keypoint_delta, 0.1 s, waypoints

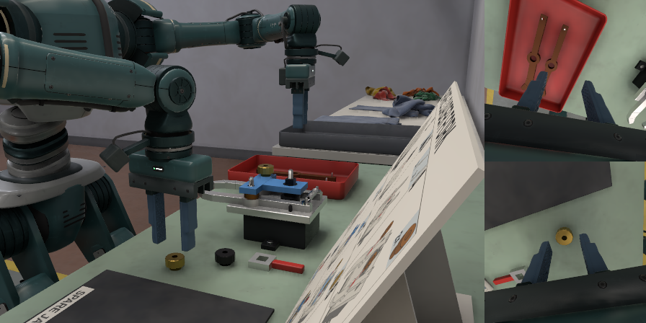R -102 251 577, -1 100 1, -87 -1 49, 41. L 124 142 944, 0 100 0, -28 0 -96, 51. Base. Camera 294, 0 24 97, 100 2 0

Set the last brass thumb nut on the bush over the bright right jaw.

R500499500501501500501501500 L500500500 B499499500
